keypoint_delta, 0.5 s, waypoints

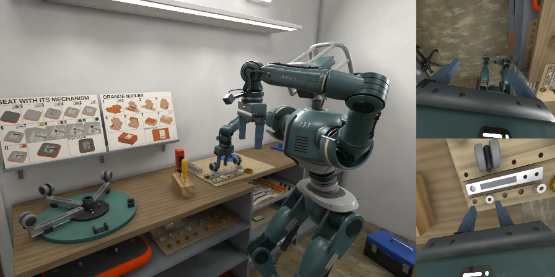R 84 516 1393, -10 98 14, 79 0 61, 43. L 133 205 776, 0 100 0, -26 0 96, 110. Base. Camera 1408, 0 25 97, 100 -1 0

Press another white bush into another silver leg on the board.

R499500499500501500500501500 L498501499501500500501500500 B491496500
